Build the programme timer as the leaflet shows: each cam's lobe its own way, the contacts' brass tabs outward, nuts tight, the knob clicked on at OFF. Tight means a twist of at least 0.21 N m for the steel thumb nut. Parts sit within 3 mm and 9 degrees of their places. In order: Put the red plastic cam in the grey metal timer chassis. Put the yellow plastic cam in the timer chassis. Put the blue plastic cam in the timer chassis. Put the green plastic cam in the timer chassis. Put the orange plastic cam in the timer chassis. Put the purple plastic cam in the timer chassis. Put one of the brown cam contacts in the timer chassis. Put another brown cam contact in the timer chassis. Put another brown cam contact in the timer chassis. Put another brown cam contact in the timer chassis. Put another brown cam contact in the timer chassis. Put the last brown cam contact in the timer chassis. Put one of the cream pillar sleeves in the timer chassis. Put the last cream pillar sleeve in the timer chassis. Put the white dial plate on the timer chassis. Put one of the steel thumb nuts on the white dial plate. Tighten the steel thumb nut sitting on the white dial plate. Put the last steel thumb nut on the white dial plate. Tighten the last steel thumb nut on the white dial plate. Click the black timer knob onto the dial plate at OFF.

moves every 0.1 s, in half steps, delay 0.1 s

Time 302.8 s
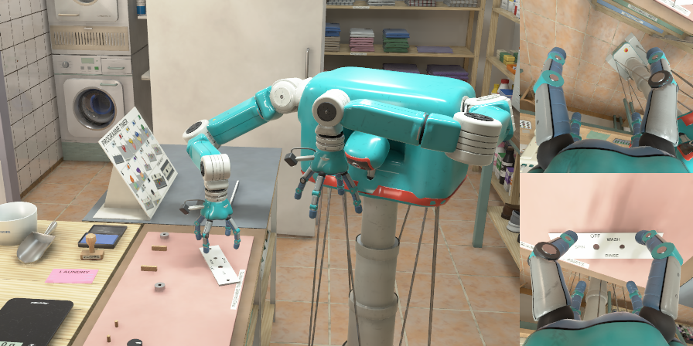C521 R467702655500600500545500589102t500443623i558500623m500558623r442500624e454652726 L535641581500600500414500550126t500573623i573500623m500427623r427500623e603598561

hold
R502496501e506510502
R502496501499500502500e519530503
Re530544502
R500496500e535548499
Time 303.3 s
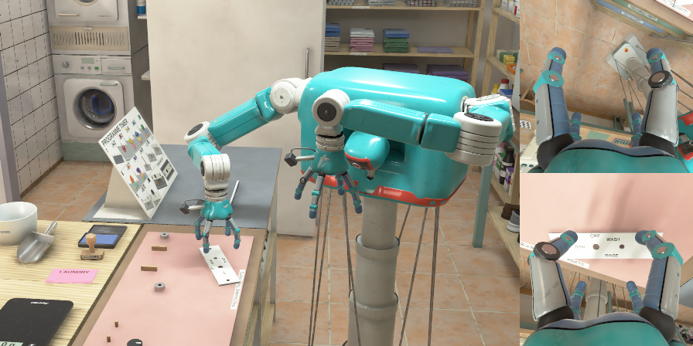C521 R467702655500600500545500589102t500443623i558500623m500558623r442500624e456654726 L535641581500600500414500550126t500573623i573500623m500427623r427500623e603598561

Re535546496
hold
hold
hold
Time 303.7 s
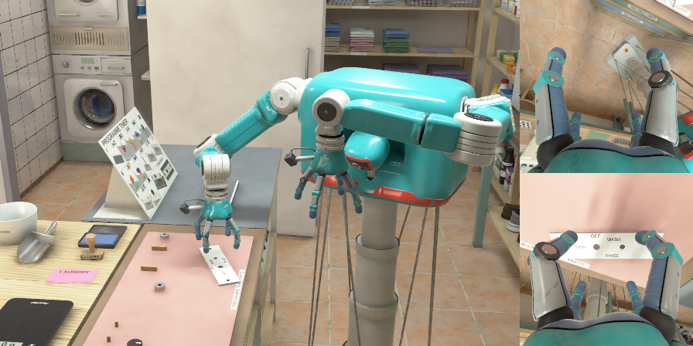C521 R467702655500600500545500589102t500443623i558500623m500558623r442500624e462663726 L535641581500600500414500550126t500573623i573500623m500427623r427500623e603598561

hold
R502520501e502498504
R504544501e499496507
R503556500e505502507
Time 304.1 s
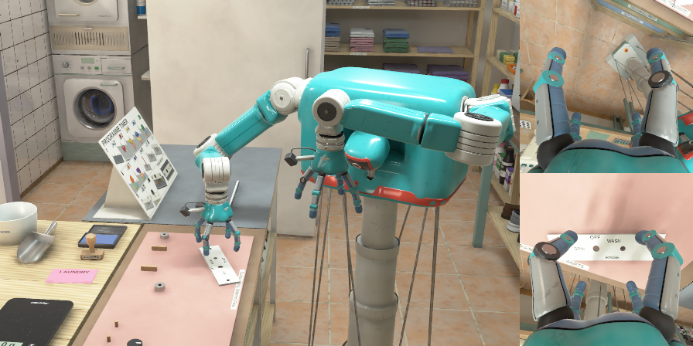C521 R467706655500600500545500589102t500442623i558500623m500558623r442500624e462663726 L535641581500600500414500550126t500573623i573500623m500427623r427500623e603598561

R502556501
R502542501
R502526501
R502512501
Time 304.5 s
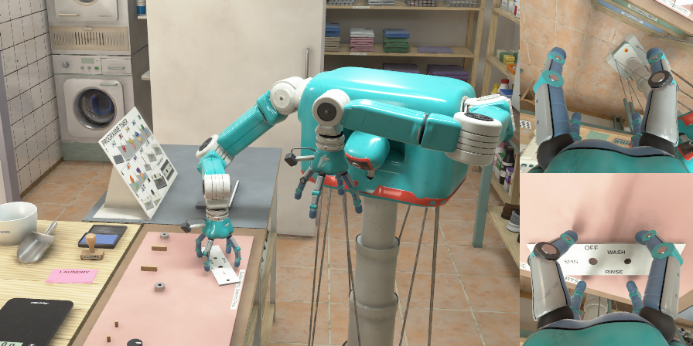C521 R468716655500600500545500589102t500442623i558500623m500558623r442500624e464664727 L535641581500600500414500550126t500573623i573500623m500427623r427500623e603598561

R502504501
R500498500
hold
Rt500506500i496500500m500496500r503500500
Ri495500500m500495500r504500500
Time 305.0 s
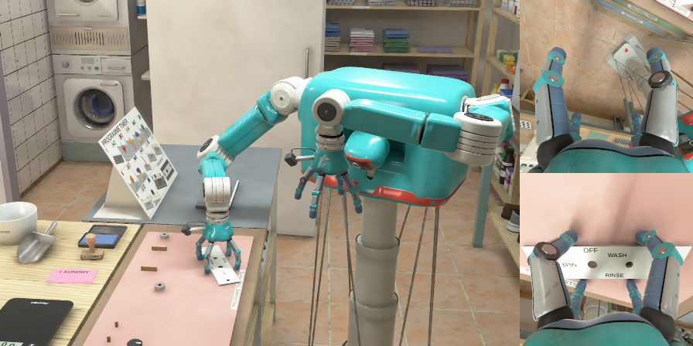C521 R468718655500600500545500589102t500442623i558500623m500558623r442500624e464665727 L535641581500600500414500550126t500573623i573500623m500427623r427500623e603598561

Ri495500500m500495500
Ri495500500m500495500r504500500
Rr504500500
Rt500501500r504500500
Rt500502500
Rt500505500i489500500m500489500r510500500
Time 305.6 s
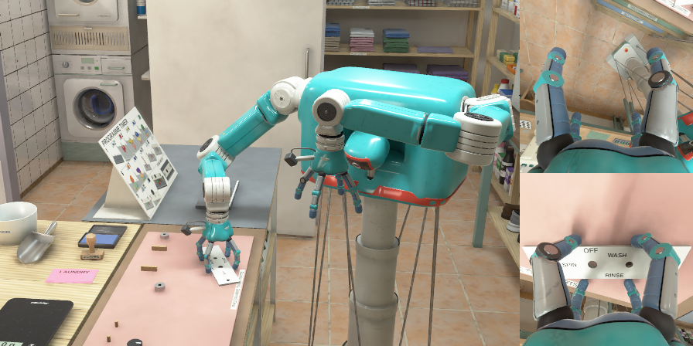C521 R468718655500600500545500589089t500448623i551500623m500551623r448500623e464665727 L535641581500600500414500550126t500573623i573500623m500427623r427500623e603598561

Rt500501500i499500500m500499500r501500500
Rt500504500i491500500m500491500r509500500
Rt500501500i501500500m500501500r499500500
R502502501t500503500
R502506501t500503500i501500500m500501500
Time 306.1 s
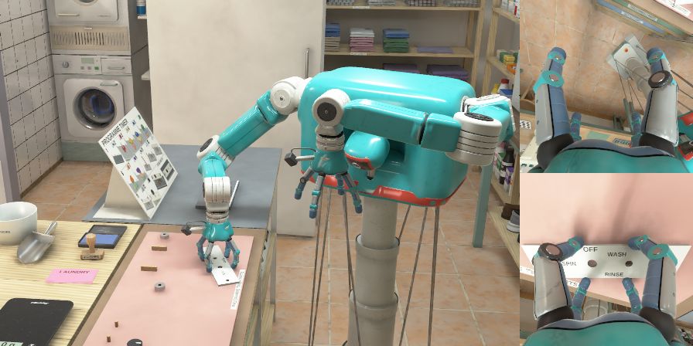C521 R468718655500600500545500589081t500452623i547500623m500547623r453500624e464665727 L535641581500600500414500550126t500573623i573500623m500427623r427500623e603598561

R502506501t500504500i493500500m500493500r507500500
R502506501t500506499i488500499m500488499r511500499
Rt500505500r511500499
Ri490500499
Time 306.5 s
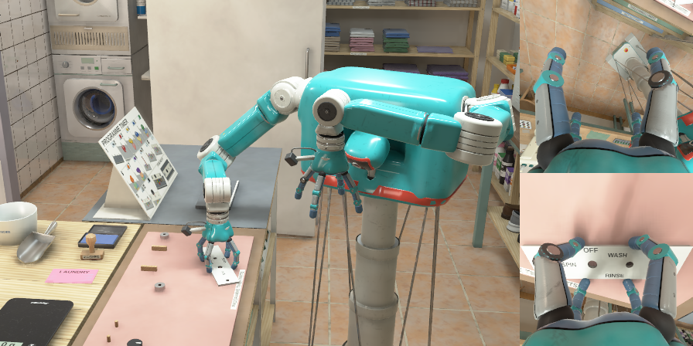C521 R468719655499600500545500589081t500453623i547500623m500548623r452500623e464665727 L535641581500600500414500550126t500573623i573500623m500427623r427500623e603598561

Rt500505500
hold
hold
R500502503
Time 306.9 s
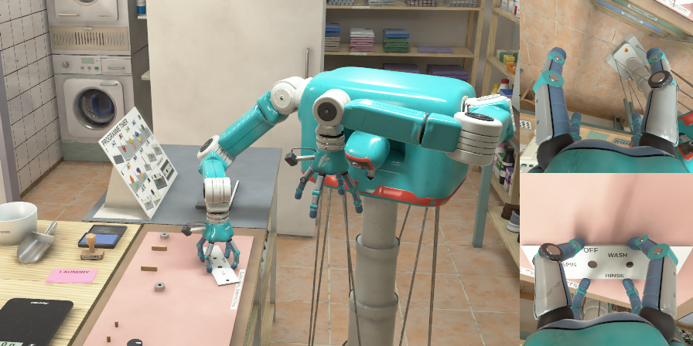C521 R468719655499600500545500589080t500454623i547500623m500547623r453500623e464665727 L535641581500600500414500550126t500573623i573500623m500427623r427500623e603598561

R500500503
hold
R502500501
hold
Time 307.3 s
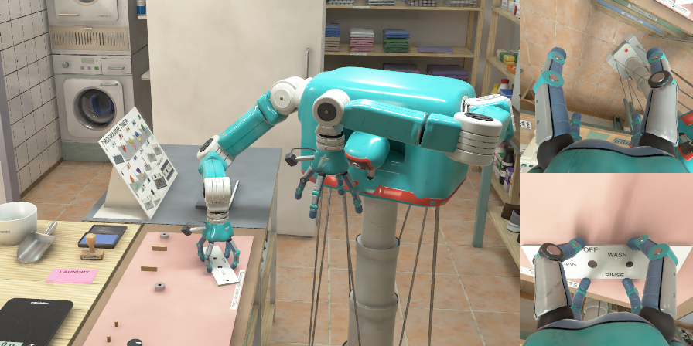C521 R468718655499600500545500589079t500454623i546500623m500546623r454500623e464665728 L535641581500600500414500550126t500573623i573500623m500427623r427500623e603598561

hold
hold
hold
R500498503t500505500i490500500m500491500r508500500
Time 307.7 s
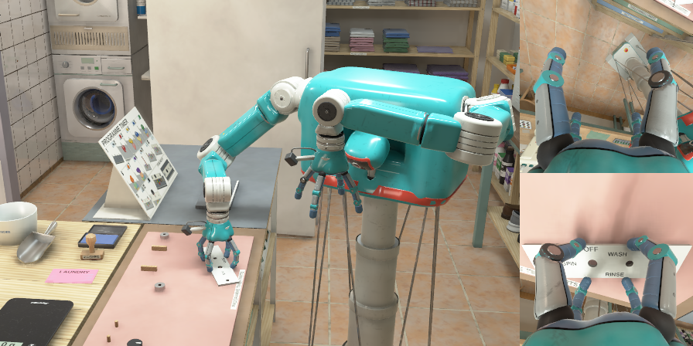C521 R468718655499600500545500589076t500455623i545500623m500544623r456500623e464665727 L535641581500600500414500550126t500573623i573500623m500427623r427500623e603598561

R500492503t500506499i489500499m500490499r509500499
R500478503t500506499i487500499m500489499r510500499
R499458502t500507499i486500498m500487498r512500498
R496442502500502500500t500508499i484500498m500486498r513500498
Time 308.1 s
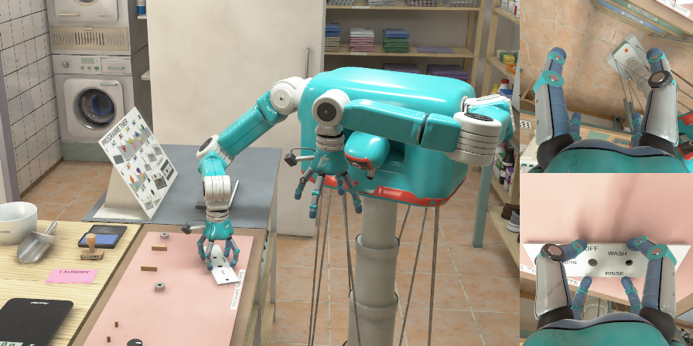C521 R468716655500600500545500589073t500457623i545500623m500543623r457500623e464664728 L535641581500600500414500550126t500573623i573500623m500427623r427500623e603598561

R489430509t500509499i483500498m500485498r515500498e471464504
R474420536500504500500t500510499i482500497m500483497r516500497e463436531
R459416563500508500500t500511498i480500496m500482496r517500496e471420562
R457432590501510498500t500512498i479500496m500480496r519500496e494420590
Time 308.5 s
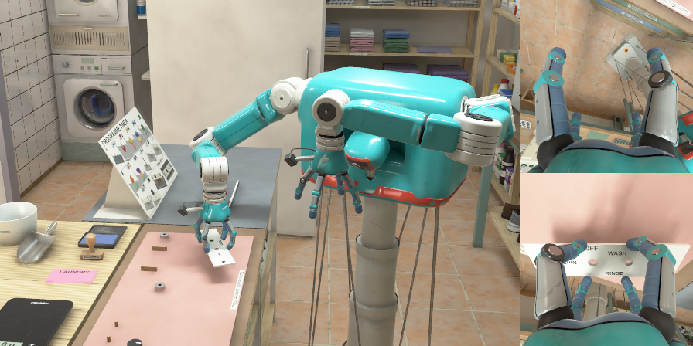C521 R464702658499600500547500588073t500457623i545500623m500543623r457500623e458656730 L535641581500600500414500550126t500573623i573500623m500427623r427500623e603598561

R460452608501510498500t500513497i477500495m500479495r520500495e518422608
R465468618500512500500t500514498i476500495m500477495r522500495e542428614
R473476621500512500500t500515497i474500494m500476494r523500494e563442611
R478480624500512500500t500516497i473500494m500474494r525500494e582460604
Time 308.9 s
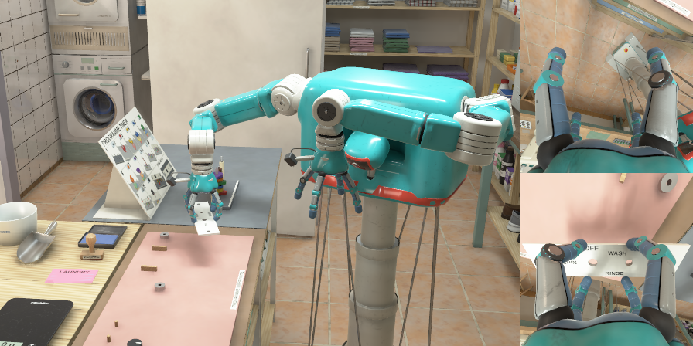C521 R456691680500600500554500584073t500457623i545500623m500543623r457500623e461639753 L535641581500600500414500550126t500573623i573500623m500427623r427500623e603598561

R487484626502512501500t500517496i471500493m500473493r526500493e598478594
R494484627502514501500t500518496i470500492m500472492r527500492e611492582
R501484628502514501500t500519496i469500492m500470492r529500492e619498570
R507486627502514501500i467500491m500470491r511500497e625508554
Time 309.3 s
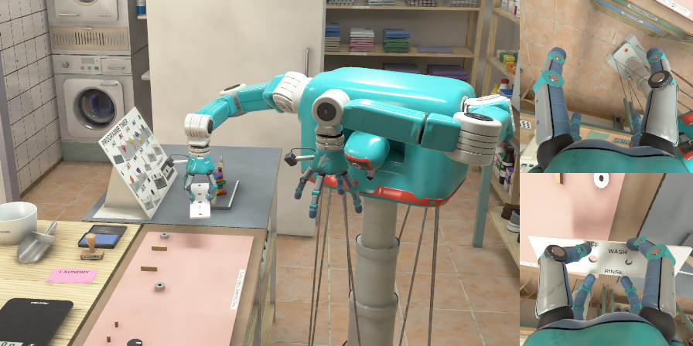C521 R452688707500600499562501579060t500469621i545500623m500542623r474500620e482633774 L535641581500600500414500550126t500573623i573500623m500427623r427500623e603598561

R514486625503514500500i466500489m500469490e625518538
R520486625503514500500t500516494i471500487m500473488r515500494e622522523
R522484624502512501500t500518494i481500492m500482493r517500493e617530508
R527484623500512500500t500496505i510500510m500510510r492500508e607518502
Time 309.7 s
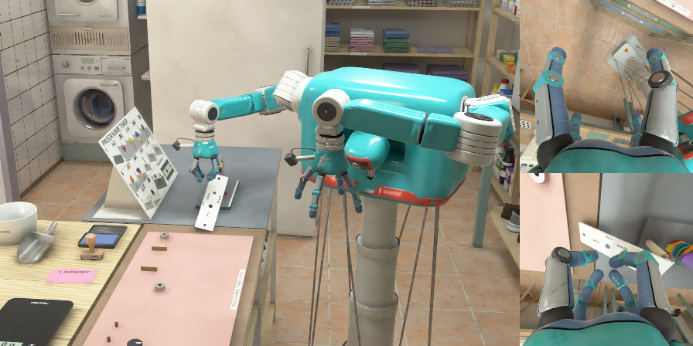C521 R455685735500600500570500572019t500479618i511500613m500512614r487500616e509636783 L535641581500600500414500550126t500573623i573500623m500427623r427500623e603598561

R529484623501512498500t500491508i512500512m500512511r490500510e590512496
R529482623503510500500t500492507i509500509m500509508r492500508e577504493
R529482620503508500500t500501502i501500503m500500503r500500503e565494495
R525486609503506500500t500504500i496500500m500496500r504500500e543502492
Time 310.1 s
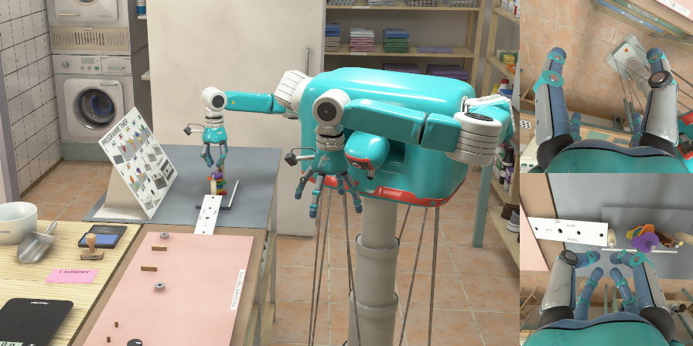C521 R462682762500600499575501566025t500479623i517500623m500517623r483500623e530639782 L535641581500600500414500550126t500573623i573500623m500427623r427500623e603598561

R520492591500504500500t500505500i494500500m500495500r506500500e528506492
R512500563500502500500t500505500i494500500m500495500r506500500e517502496
R507508538t500505500i495500500m500495500r506500500
R503508518t500505500i494500500m500495500r506500500
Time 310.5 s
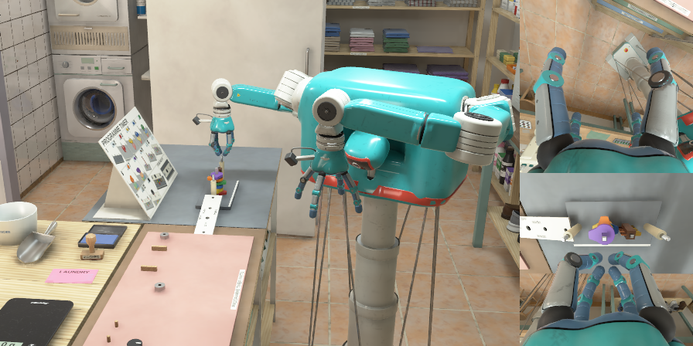C521 R466680781500600499578501563017t500483623i513500623m500514623r487500624e538640781 L535641581500600500414500550126t500573623i573500623m500427623r427500623e603598561

R500504506t500505500i494500500m500494500r506500500
Rt500505500i494500500m500495500r506500500
Rt500505500i495500499m500494499r505500499
Rt500505500m500494499
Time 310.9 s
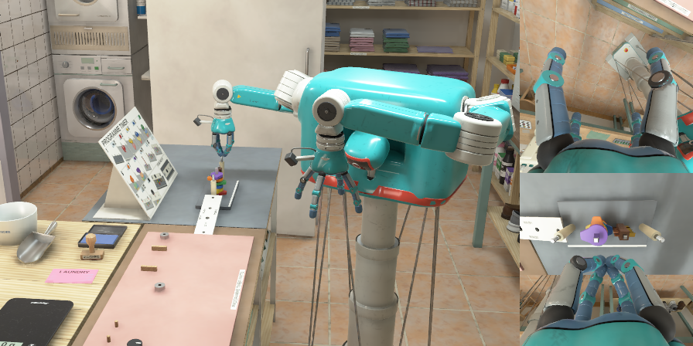C521 R467682784500600500578500563006t500490623i507500624m500509624r493500625e538640781 L535641581500600500414500550126t500573623i573500623m500427623r427500623e603598561

Rt500506499
R500498500t500506497i491500495m500490495r509500495
Rt500515491i477500485m500477485r523500485
Rt500523483i467500473m500466472r533500472
Rt500525481i465500469m500464468r535500468
R500496497t500523482i466500470m500465469r534500469
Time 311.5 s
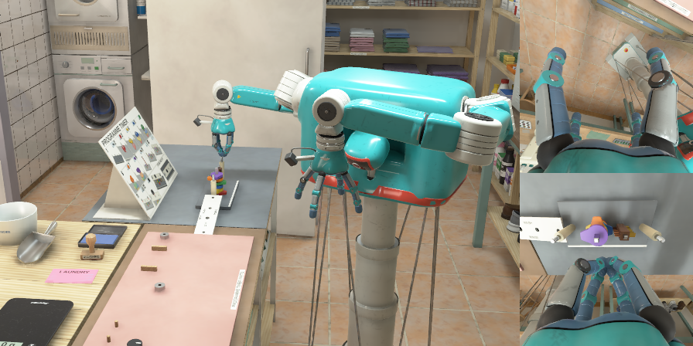C521 R466682784500600500578500563000t500494623i505500624m500506624r495500624e538640781 L535641581500600500414500550126t500573623i573500623m500427623r427500623e603598561

R495492478t500507493i483500486m500482485r518500485
R491488453t500479502i515500500m500514500r486500500
R485492422t500455502i550500500m500543501r450500500
R479498398t500452501i548500501m500548500r452500501
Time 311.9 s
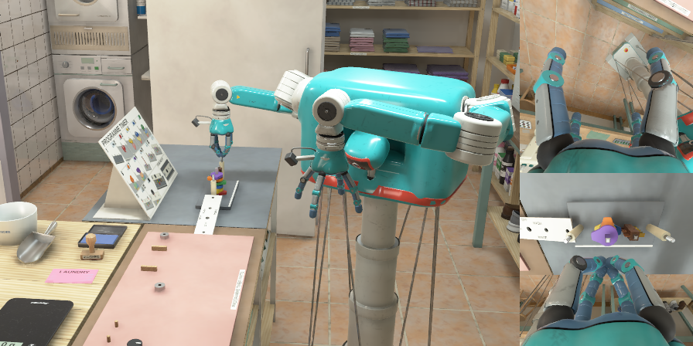C521 R465681777500600500578500563012t500485623i509500622m500510623r492500623e537640781 L535641581500600500414500550126t500573623i573500623m500427623r427500623e603598561

R477504388i541500499m500541499r458500499e450536491
R477508388m500522497e441540486
R476518390t500495499
R478528394e434518491
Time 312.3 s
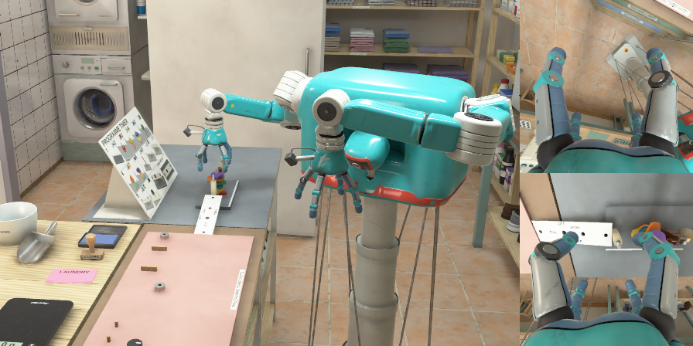C521 R461683755500600500578500563097t500444623i554500624m500554624r446500624e527647779 L535641581500600500414500550126t500573623i573500623m500427623r427500623e603598561

R481548408e447518489
R486564427e464532480
R491562455
R497550482
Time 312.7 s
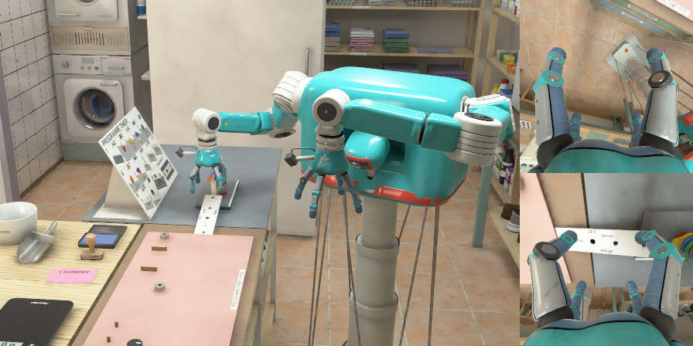C521 R456695734500600501578499563102t500442623i557500623m500557623r442500623e515653776 L535641581500600500414500550126t500573623i573500623m500427623r427500623e603598561

R501528496
R500510500
R499500502499500502500
R500498500
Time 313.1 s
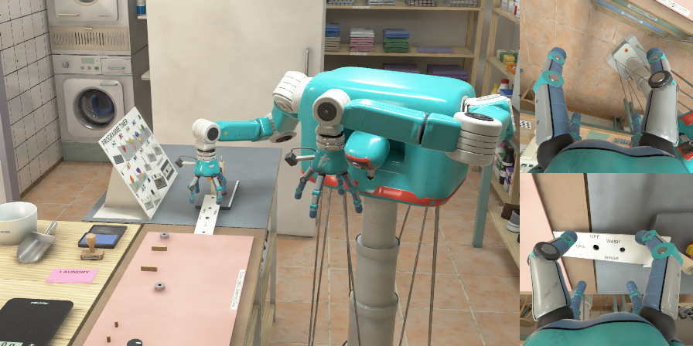C521 R456701733500600501578499563102t500442623i557500623m500557623r442500623e515656774 L535641581500600500414500550126t500573623i573500623m500427623r427500623e603598561

R502498501
hold
hold
hold
R501518493515500497500
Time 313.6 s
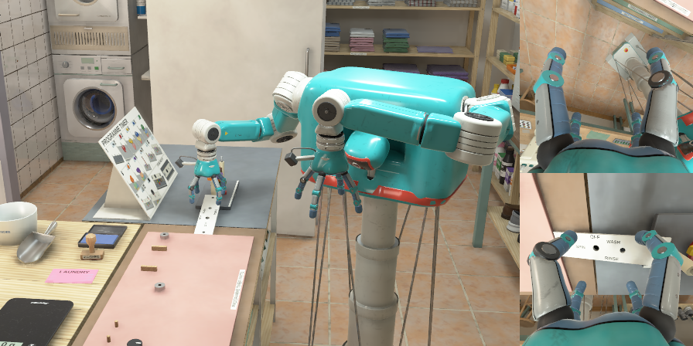C521 R456701733500600500578500563102t500442623i557500623m500557623r442500623e515656774 L535641581500600500414500550126t500573623i573500623m500427623r427500623e603598561

R503540487529500496500e454502492
R502552491528498498500e453494497
R500554500518498497500e473500495
R502540504508500499500e491508492
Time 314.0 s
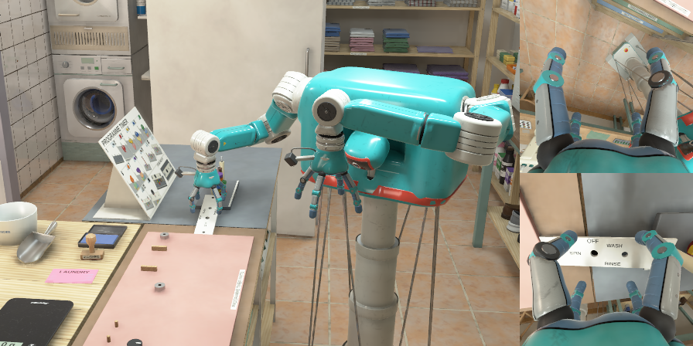C521 R456709732502599516577489563102t500442623i557500623m500558623r442500623e508656773 L535641581500600500414500550126t500573623i573500623m500427623r427500623e603598561

R503524505
R502512504
hold
hold
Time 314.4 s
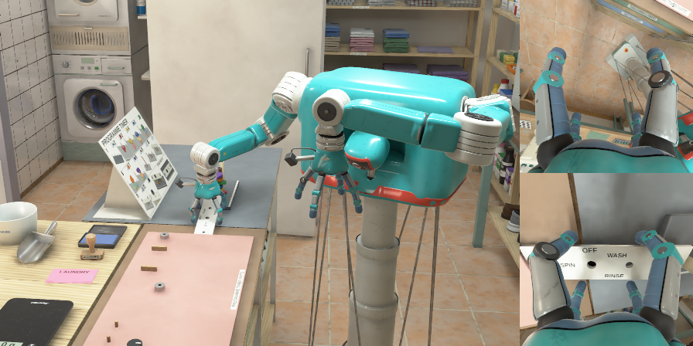C521 R456716733502598520577486562102t500442623i557500623m500558623r442500623e507657772 L535641581500600500414500550126t500573623i573500623m500427623r427500623e603598561

Rt500507500i495500500m500496500r504500500
Rt500508500m500495500r505500500
Rt500506500i494500500m500495500
Ri494500500m500495500r505500500
Ri494500500m500495500r505500500
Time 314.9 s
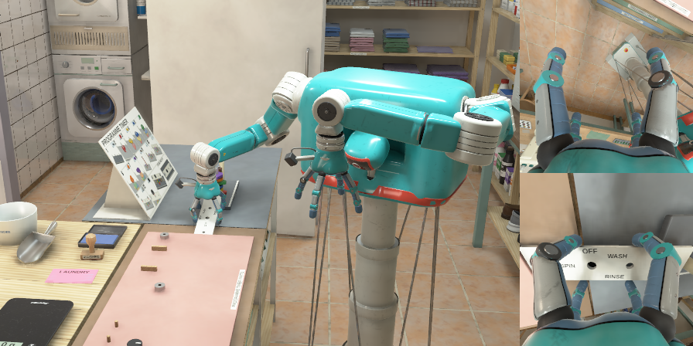C521 R456716732502598520577486562090t500449623i552500623m500553623r447500623e507657772 L535641581500600500414500550126t500573623i573500623m500427623r427500623e603598561

Ri495500500m500495500r505500500
Rt500502500i499500500m500495500r505500500
Rt500503500m500495500r505500500
Rt500503500m500500501r499500500
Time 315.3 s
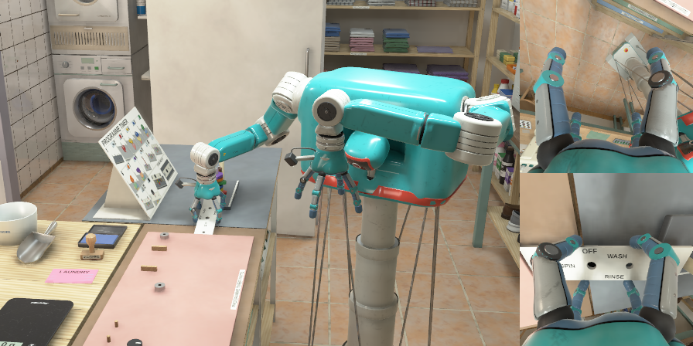C521 R456716733502598520577486562085t500450623i549500623m500549623r451500623e508657772 L535641581500600500414500550126t500573623i573500623m500427623r427500623e603598561

Rt500499500i497500500m500498500r502500500
Rt500510499i482500498m500483498r516500498
Rt500520497i468500494m500468493r532500493
Rt500527494i460500488m500460488r540500488
